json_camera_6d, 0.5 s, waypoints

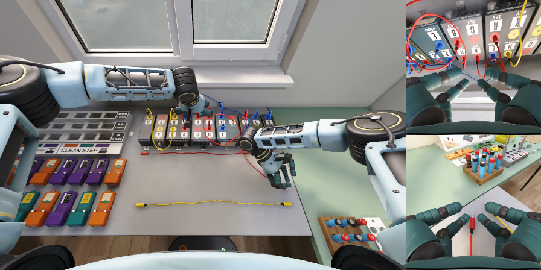R 319 174 575, 69 72 8, -61 63 -48, 32, tips 19 -24 109, 19 24 109, -19 15 131, -19 -15 131. L -27 -96 620, 9 15 98, -98 -13 11, 32, tips 19 24 109, 19 -24 109, -19 -16 131, -19 16 131. Base. Head 0 53. Camera 636, 0 -60 -80
{"right": {"position": [0.319, 0.174, 0.575], "rotation": [0.394, -0.280, -0.875, -0.609, 0.634, -0.477], "gripper": 0.032, "thumb": [0.019, -0.024, 0.109], "index": [0.019, 0.024, 0.109], "middle": [-0.019, 0.015, 0.131], "ring": [-0.019, -0.015, 0.131]}, "left": {"position": [-0.027, -0.096, 0.620], "rotation": [-0.147, 0.980, -0.134, -0.985, -0.132, 0.115], "gripper": 0.032, "thumb": [0.019, 0.024, 0.109], "index": [0.019, -0.024, 0.109], "middle": [-0.019, -0.016, 0.131], "ring": [-0.019, 0.016, 0.131]}, "base": [0.000, 0.000, 0.000], "head": [0.001, 0.925]}

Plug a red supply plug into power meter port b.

{"right": {"position": [0.313, 0.172, 0.588], "rotation": [0.381, -0.266, -0.886, -0.643, 0.612, -0.460], "gripper": 0.032, "thumb": [0.019, -0.024, 0.109], "index": [0.019, 0.024, 0.109], "middle": [-0.019, 0.015, 0.131], "ring": [-0.019, -0.015, 0.131]}, "left": {"position": [-0.027, -0.096, 0.620], "rotation": [-0.148, 0.980, -0.133, -0.985, -0.133, 0.115], "gripper": 0.032, "thumb": [0.019, 0.024, 0.109], "index": [0.019, -0.024, 0.109], "middle": [-0.019, -0.015, 0.131], "ring": [-0.019, 0.016, 0.130]}, "base": [0.000, 0.000, 0.000], "head": [0.001, 0.925]}
